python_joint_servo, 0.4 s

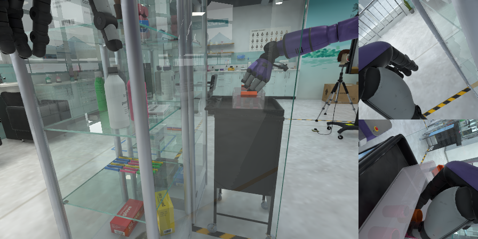R joints 80 103 -88 79 143 -75 -136, 507 -922 325, 50 0 -87, 1 100 0, 19, tips 25 50 218, 27 111 220, 12 79 110, -18 75 98, -39 73 90. L joints 98 8 -67 79 53 -98 62, 872 -29 589, 0 0 -100, -100 0 0, 168, tips 26 19 216, 37 -182 218, 7 -183 219, -22 -184 213, -49 -181 180. Torso joints 409. Camera 544 287 540, 31 -91 -28, -95 -31 -4
right.servo_j([1.398, 1.793, -1.537, 1.370, 2.498, -1.317, -2.371])
right.gripper.move(0.019)
right.move_thumb(0.025, 0.050, 0.218)
right.move_index(0.027, 0.111, 0.220)
right.move_middle(0.012, 0.079, 0.110)
right.move_ring(-0.018, 0.075, 0.098)
right.move_little(-0.039, 0.073, 0.090)
left.servo_j([1.708, 0.134, -1.173, 1.377, 0.930, -1.715, 1.077])
left.gripper.move(0.168)
left.move_thumb(0.026, 0.019, 0.216)
left.move_index(0.037, -0.182, 0.218)
left.move_middle(0.007, -0.183, 0.219)
left.move_ring(-0.022, -0.184, 0.213)
left.move_little(-0.049, -0.181, 0.180)
torso.move(0.409)

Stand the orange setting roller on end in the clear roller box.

right.servo_j([1.398, 1.792, -1.537, 1.369, 2.497, -1.317, -2.371])
right.gripper.move(0.028)
right.move_thumb(0.026, 0.044, 0.218)
right.move_index(0.027, 0.119, 0.220)
right.move_middle(0.012, 0.078, 0.117)
right.move_ring(-0.018, 0.071, 0.109)
right.move_little(-0.039, 0.072, 0.095)
